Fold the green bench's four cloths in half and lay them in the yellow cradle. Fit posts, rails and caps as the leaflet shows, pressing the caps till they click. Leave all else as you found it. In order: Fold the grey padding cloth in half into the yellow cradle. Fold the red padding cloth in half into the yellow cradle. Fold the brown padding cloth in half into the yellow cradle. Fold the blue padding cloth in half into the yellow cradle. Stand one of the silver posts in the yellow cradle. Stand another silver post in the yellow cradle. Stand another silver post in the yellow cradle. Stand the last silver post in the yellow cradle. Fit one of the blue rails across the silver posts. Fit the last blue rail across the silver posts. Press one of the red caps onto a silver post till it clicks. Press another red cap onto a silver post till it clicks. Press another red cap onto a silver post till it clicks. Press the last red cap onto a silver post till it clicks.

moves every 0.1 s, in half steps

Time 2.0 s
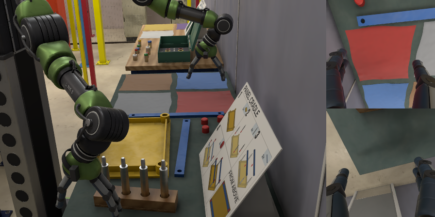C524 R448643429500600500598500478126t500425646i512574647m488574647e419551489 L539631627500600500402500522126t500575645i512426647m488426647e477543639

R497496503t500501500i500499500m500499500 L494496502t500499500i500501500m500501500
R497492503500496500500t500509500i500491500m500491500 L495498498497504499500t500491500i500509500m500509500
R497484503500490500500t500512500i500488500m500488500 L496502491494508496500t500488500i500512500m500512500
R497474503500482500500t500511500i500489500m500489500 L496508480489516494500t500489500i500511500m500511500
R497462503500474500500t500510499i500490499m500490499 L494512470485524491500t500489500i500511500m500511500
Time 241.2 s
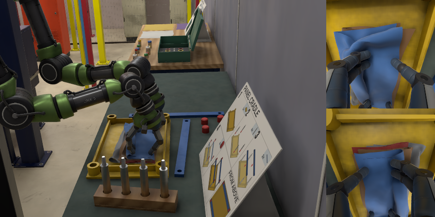C524 R474658521477597500403477499044t500467645i512528647m488528646e387605495 L477658560478597503597522489041t500530645i512472647m488472647e392605590

R491500499t500493501i500505500m500504500 L491500499t500507500i500496500m500495500
Rm500503500 L491500499t500506500
R493502499t500492500i500504500m500505500 L492500501t500508500i500495500m500495500
R493502499i500503500 L492500501
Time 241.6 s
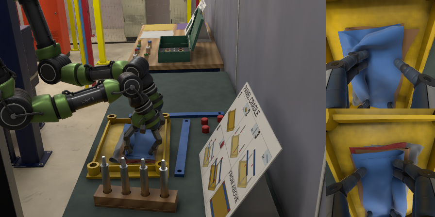C524 R473658521478597500403478499052t500463645i512533647m488532646e386605494 L476658560478597503597522489051t500536645i512468647m488467647e390606591

R491500499t500492500i500505500m500505500 L494500500t500508500i500495500m500496500
R491500499 L494500500m500497500
R491500499t500492501i500505500m500505500 L494500500t500508500i500495500m500495500
L492498501i500495500
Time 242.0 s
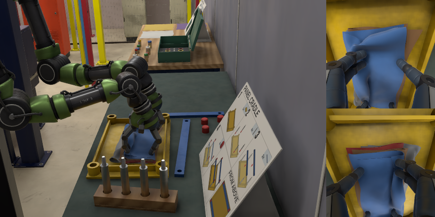C524 R472658521478598500403478499062t500457645i512537647m488537646e385605494 L475658560478598503597522489061t500541645i512463647m488463647e390606591

R491502499t500493500i500504500m500505500 L492500501t500508500i500495500m500495500
R491502499i500503500 L492500501
R491502499t500493500i500505500m500504500 L492500501t500507500i500495500m500496500
R491500499m500503500 L491500499t500505500m500497500
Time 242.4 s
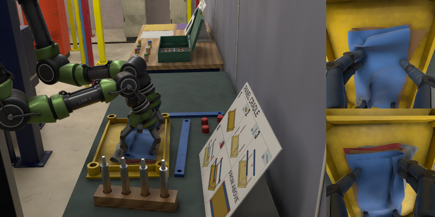C524 R471658521478598500402478499071t500453645i512541647m488542646e384606494 L474658560478598503597522489072t500547645i512459647m488459647e389606591

R491500499t500493500i500505500m500505500 L491500499t500506500i500495500m500495500
R491500499 L492500501
R491502499t500494500i500504500m500505500 L492500501t500506500i500496500m500495500
R491502499i500503500 L492500501
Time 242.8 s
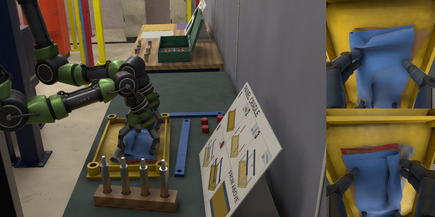C524 R470657521478598500402478499081t500448645i512546647m488546646e383606494 L473657560478598503597522489081t500552645i512454647m488454647e387606592

R491500499t500494500i500505500m500504500 L492500501t500506500i500495500m500496500
Rm500503500 L492500501t500504500m500497500
R491500499t500494499i500505500m500505500 L492500501t500505500i500495500m500495500
Ri500503500 L492500501
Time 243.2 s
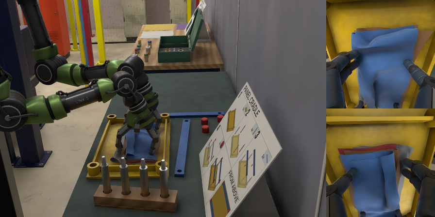C524 R469657521478598500402478499090t500444645i512551647m488550646e383606493 L472657560478598502597522489089t500556645i512449647m488450647e387606592

R491502499t500494499i500504500m500505500 L492500501t500505500i500496500m500495500
R491500499t500496500m500503500 L491500499m500497500
R491500499t500495500i500505500m500504500 L491500499t500506500i500495500m500496500
R491500499 L492500501
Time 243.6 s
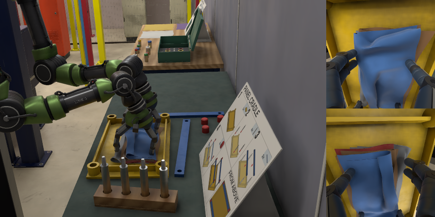C524 R468657521478598500402478499099t500439645i512555647m488555647e381606493 L471657560478598503597522489098t500560645i512445647m488445647e386607592

R492502501t500496500i500505500m500504500 L492500501t500506500i500495500m500495500
R492502501 L492502501
R493500499t500496500i500504500m500505500 L492500501t500505500i500496500m500495500
R493500499 L492500501
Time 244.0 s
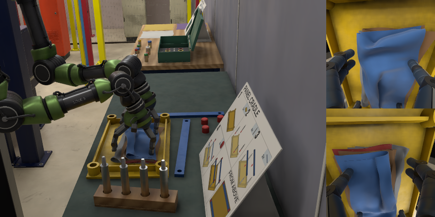C524 R467657521478598500402478499107t500435645i512560647m488559647e381606493 L470657561478598503597522489108t500565645i512440647m488440647e385607593

R491500499t500495501i500504500m500505500 L492500501t500504499i500496500m500496500
L492500501
R492502501t500498501 L492500501
R494502500 Lt500501500
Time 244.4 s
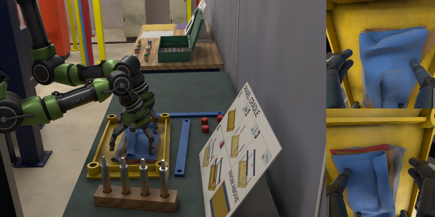C524 R466656521478598500402478499115t500431646i512563647m488564647e380607493 L468657561478598503597522489115t500569645i512437647m488436647e384607593

Rt500501500 Lt500499500
Rt500502500 Lt500498501
Rt500503500 Lt500497501
Rt500503500 Lt500496501
Rt500504500 Lt500496501
Lt500496501
Rt500503500
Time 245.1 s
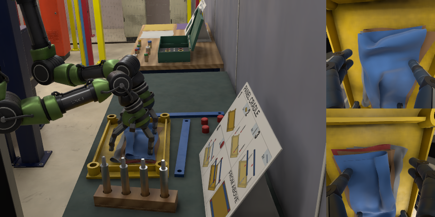C524 R465657521478598500402478499111t500435645i512563647m488564647e379607493 L468657561478598503597522489112t500565646i512437647m488436647e383607593

hold
R498498501500500500500t500502500 Lt500497500
R500496500t500505501i500497500m500496500
R502492499499500503500 Lt500498500
R503488501500500504500t500507502i500496501m500496501
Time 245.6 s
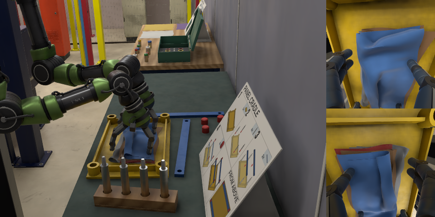C524 R466656521478597500403478499105t500439646i512561647m488561647e380607493 L468657561478598503597522489110t500563645i512437647m488436647e383607593

R504484505t500514501i500491501m500490501
R503482507500500506500t500502500i500497500m500496500 Lt500500501
R503480512500500506500t500501499i500498499m500497499
R500482515499500509500i500499499m500499499 Lt500501500
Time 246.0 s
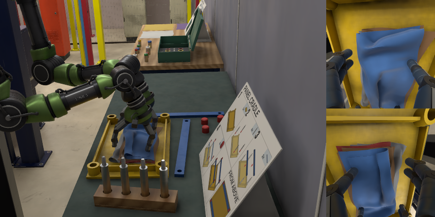C524 R466653523474597500403474499094t500445646i512556647m488555647e383606494 L468657561478598503597522489110t500564646i512437647m488436647e383607593

R497484519499500509500t500504500m500498500
R495488519500500511500t500514500i500490501m500490501
R493492520500500511500t500503500i500496500m500495500 Lt500501500
R493496518500500511500t500501499i500496499
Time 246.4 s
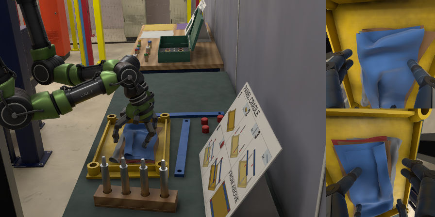C524 R466651526468595500405468499080t500452646i512550647m488548647e386605495 L468657561478598503597522489110t500564646i512437647m488436647e383607593

R492498516499500509500t500500499i500497499m500497499 Lt500502500
R490500513499500509500i500496500
R489502511499500509500t500507500i500495500m500494500
R490502508t500517499i500487500m500487500
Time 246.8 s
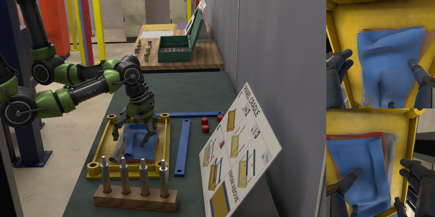C524 R464652528463593499407463499072t500456645i512545647m488544646e388605497 L468657561478598503597522489112t500565646i512437647m488436647e383607593

R492502508500500504500t500503500i500498500m500497500
R495500504501500502500t500497500i500499500
Ri500503500m500504500 Lt500501499
hold
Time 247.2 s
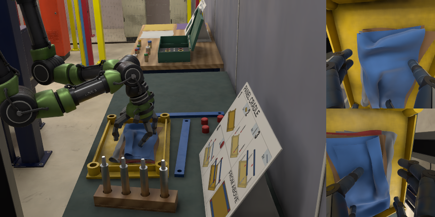C524 R464652529462592500408462499069t500456645i512542647m488542647e389604497 L468657561478598503597522489112t500565645i512437647m488436647e383607593

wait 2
R497502499
R496504500
R491508499
R488508498
